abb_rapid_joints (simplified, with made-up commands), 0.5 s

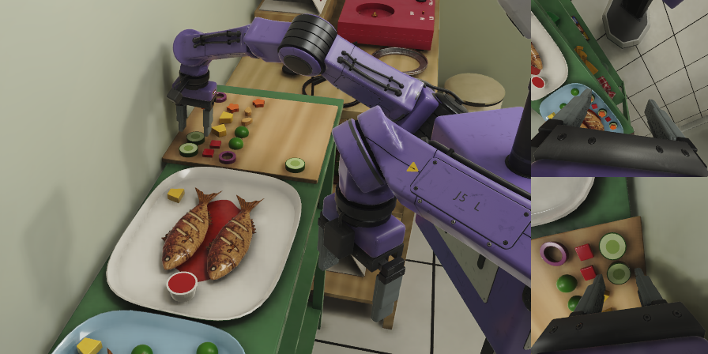R joints 125 16 -49 66 57 -76 79, 505 -610 52, 6 -3 -100, 90 -44 7, 53. L joints 155 41 62 111 -3 -114 119, 369 140 266, 0 0 -100, -37 93 0, 94. Torso joints 769. Base. Camera 589 638 844, -16 -78 -61, -98 21 0
T_ROB_R: MoveAbsJ [124.9,16.0,-48.7,66.5,57.3,-75.5,79.4], v10, fine, tool0;
T_ROB_R: g_MoveTo 53.3;
T_ROB_L: MoveAbsJ [155.0,40.7,61.8,111.3,-3.5,-113.8,118.8], v10, fine, tool0;
T_ROB_L: g_MoveTo 94.0;
Set_torso [769.1];
Set_base [0.0,0.0,0.0];

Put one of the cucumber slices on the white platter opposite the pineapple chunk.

T_ROB_R: MoveAbsJ [122.9,16.6,-47.5,66.9,57.2,-72.7,77.9], v50, fine, tool0;
T_ROB_L: MoveAbsJ [155.0,40.8,61.8,111.3,-3.5,-113.8,118.8], v10, fine, tool0;
